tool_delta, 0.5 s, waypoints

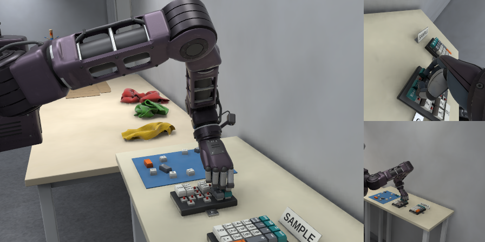R 76 401 783, -2 100 7, 32 7 -95, 10, tips 14 22 90, 15 54 89, 6 37 62, -8 33 54, -18 33 49. Base. Camera 428, -1 29 96, 100 4 0

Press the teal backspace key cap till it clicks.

R498485492496499498503t500500501i498506506m500500500r500500500l500500500 B500500500
